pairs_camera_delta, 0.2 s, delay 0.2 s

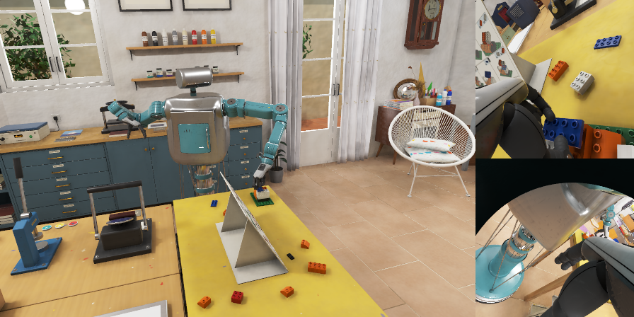R -665 -143 1940, 5 95 32, 99 0 -14, 96, tips 15 -12 123, 21 106 124, 4 106 125. L 117 163 1600, 4 94 35, 58 -30 76, 16, tips 17 -25 108, 17 -66 108, 7 -45 63. Base. Camera 756, -5 -94 -33

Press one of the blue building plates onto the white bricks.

R: position x=+0 y=+0 z=+0 thumb thumb_x=+0 thumb_y=+0 thumb_z=+0 index index_x=+0 index_y=+0 index_z=+0 | L: position x=+1 y=+4 z=+2 grip=-15 thumb thumb_x=+0 thumb_y=-9 thumb_z=-4 index index_x=+2 index_y=+11 index_z=-5 middle middle_x=+0 middle_y=+0 middle_z=+0 | base forward=+0 left=+0 turn_left=+0.0
